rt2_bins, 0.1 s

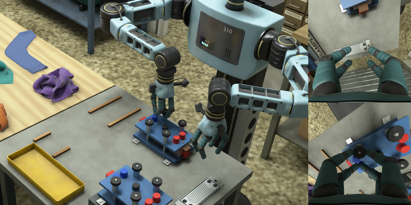R 364 -28 113, 0 0 -100, 47 88 0, 26, tips 19 -21 131, 19 21 131, -19 8 127, -19 -8 127. L 432 231 144, 0 0 -100, -96 29 0, 37, tips 19 27 131, 19 -27 131, -19 -27 131, -19 27 131. Base. Camera 1442 819 1125, -63 -52 -58, -68 73 9

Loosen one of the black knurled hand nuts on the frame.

0 125 126 128 128 128 83 175 128 126 128 128 130 128 128 132 129 128 124 129 128 128 128 128 128 128 168 128 128 128 128 128 128 128 128 128 128 128 128 128 128 128
